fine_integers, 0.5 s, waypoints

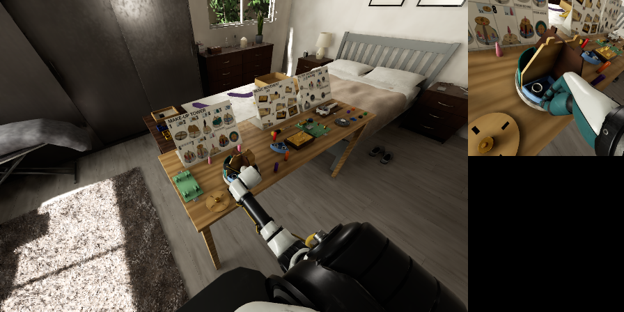R 481 -396 59, 27 22 -94, 61 -79 -1, 0, tips 16 42 124, 16 53 125, 6 45 63, -11 43 56, -22 42 51. Base. Head -34 43. Camera 38 -91 743, 61 -39 -69, -56 -83 -3
48062,-39598,5855,-28179,-9591,-5007,0,1575,4156,12443,1650,5271,12512,637,4462,6316,-1053,4271,5596,-2204,4186,5059,0,0,0,-6000,7494

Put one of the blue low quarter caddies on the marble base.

48151,-39494,5309,-28372,-9502,-5121,6,2182,7607,10561,2397,1939,10495,634,4408,6375,-1075,4293,5581,-2144,4147,5086,-6,4,-2,-5997,7496
